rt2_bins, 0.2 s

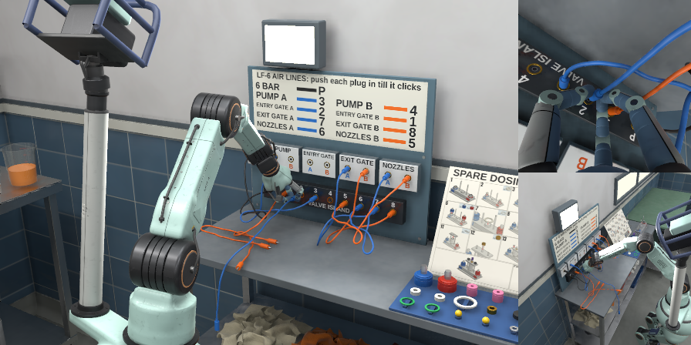R 636 245 963, 60 5 -80, -20 97 -9, 7, tips 0 -25 145, 2 -1 143, -7 -1 147. Base. Camera -728 -995 1677, 67 67 -32, 70 -71 -3

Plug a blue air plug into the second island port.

0 128 128 128 128 128 128 213 128 128 128 128 128 128 128 128 128 128 128 128
